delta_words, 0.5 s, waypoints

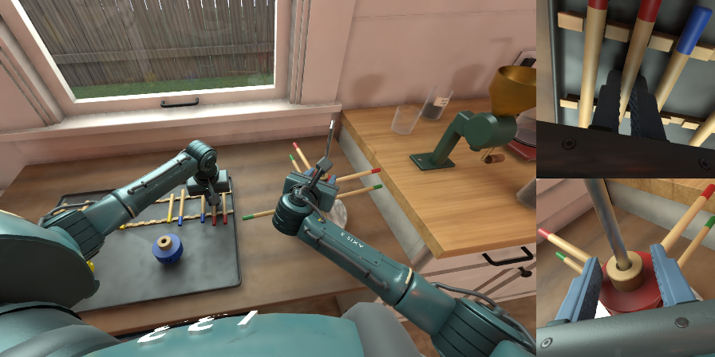R 136 438 446, 44 34 83, 88 1 -47, 46. L -168 591 491, -3 99 14, -99 -1 -17, 11. Base. Head 21 45. Camera 611, 0 71 71, 100 0 0

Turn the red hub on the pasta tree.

R right 1 up 1 ccw 34 L right 30 up 159 near 18 cw 23 close 11 B500500500 E499500
